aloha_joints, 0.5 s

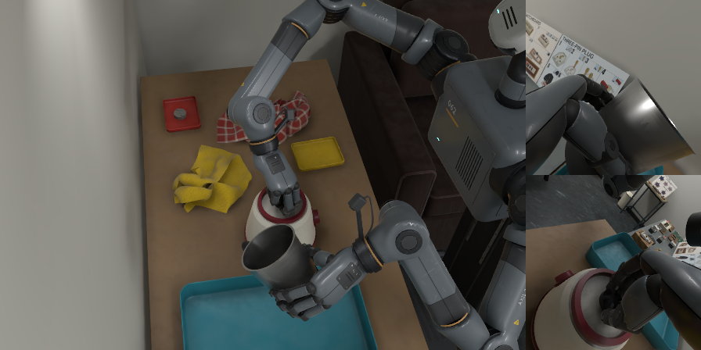R joints 102 60 -110 90 -27 55 94, 517 -43 157, 1 0 -100, -27 96 0, 25, tips 14 26 123, 25 68 124, 6 67 124, -14 43 56. L joints 25 39 -5 133 19 -94 101, 589 244 310, 61 -49 -62, -62 -78 1, 90, tips 16 24 117, 27 -83 125, 6 -82 126, -16 -83 122. Torso joints 590. Camera 769 745 1241, -16 -62 -77, -97 24 1
[0.443, 0.678, -0.085, 2.320, 0.328, -1.640, 1.758, 0.94, 0.016, 0.024, 0.117, 0.027, -0.083, 0.125, 0.006, -0.082, 0.126, -0.016, -0.083, 0.122, 1.774, 1.039, -1.924, 1.572, -0.478, 0.964, 1.649, 0.26, 0.014, 0.026, 0.123, 0.025, 0.068, 0.124, 0.006, 0.067, 0.124, -0.014, 0.043, 0.056, 0.590]

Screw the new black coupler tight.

[0.444, 0.677, -0.082, 2.321, 0.330, -1.642, 1.759, 0.78, 0.016, 0.001, 0.125, 0.025, -0.057, 0.120, 0.006, -0.066, 0.122, -0.017, -0.077, 0.121, 1.779, 1.054, -1.931, 1.592, -0.482, 0.928, 1.695, 0.11, 0.024, 0.053, 0.114, 0.025, 0.054, 0.120, 0.006, 0.056, 0.120, -0.013, 0.042, 0.056, 0.590]
